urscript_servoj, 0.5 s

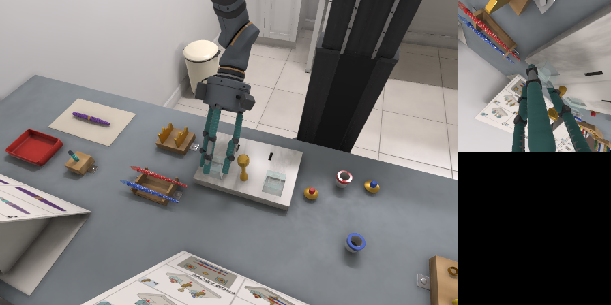R joints 78 -51 90 106 -4 -72 101, 535 -265 62, 73 2 -68, -68 -2 -73, 52. Torso joints 977. Camera 828 -68 571, -54 -27 -80, -37 93 -6
servoj([1.3673, -0.8906, 1.5769, 1.8456, -0.0674, -1.2597, 1.7650])
rq_move(152)
set_torso([0.977])

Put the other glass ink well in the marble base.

servoj([1.3628, -0.8838, 1.5980, 1.8220, -0.0710, -1.2567, 1.7645])
rq_move(164)
